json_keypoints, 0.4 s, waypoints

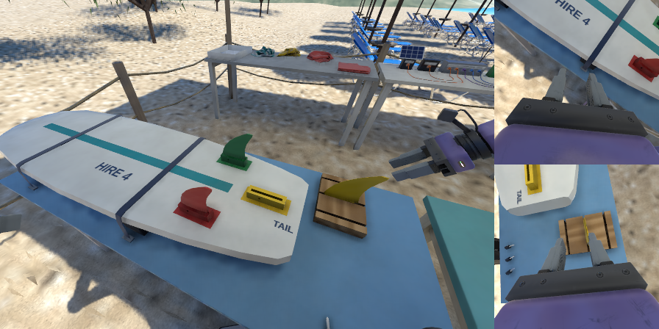R 430 -462 241, 32 56 -76, 86 -51 -1, 45. L 350 411 288, 64 -5 -77, -8 -100 0, 40. Base. Head -7 42. Camera 133 -11 578, 73 -9 -67, -12 -99 0
{"right": {"points": [391.5, -528.8, 332.3, 402.3, -445.2, 241.0, 458.1, -477.9, 240.6]}, "left": {"points": [273.1, 416.9, 380.4, 347.2, 380.8, 288.1, 352.0, 440.8, 288.1]}, "base": [0.0, 0.0, 0.000], "head": [-0.125, 0.740]}

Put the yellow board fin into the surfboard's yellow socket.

{"right": {"points": [405.1, -554.0, 299.4, 415.8, -471.1, 207.4, 471.4, -504.0, 207.0]}, "left": {"points": [273.4, 417.1, 380.3, 347.4, 381.1, 287.9, 352.2, 441.1, 287.9]}}
